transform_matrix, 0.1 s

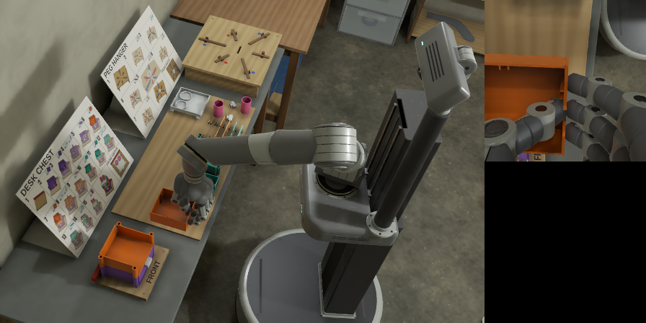R 502 111 142, 2 0 -100, -96 27 -2, 0, tips 0 -10 175, 30 9 178, 0 9 178, -30 9 178. Base. Camera 458 1107 1608, -6 -63 -77, -100 -3 9
matrix: -0.274 -0.962 0.016 0.502 -0.962 0.274 0.001 0.111 -0.006 -0.015 -1.000 0.142; gripper: 0.000; thumb: 0.000 -0.010 0.175; index: 0.030 0.009 0.178; middle: 0.000 0.009 0.178; ring: -0.030 0.009 0.178
base: 0.000 0.000 0.000

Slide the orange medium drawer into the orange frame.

matrix: -0.274 -0.961 0.028 0.528 -0.962 0.274 -0.004 0.142 -0.004 -0.027 -1.000 0.174; thumb: 0.000 0.023 0.154; index: 0.030 -0.008 0.169; middle: 0.000 -0.010 0.169; ring: -0.030 -0.007 0.169
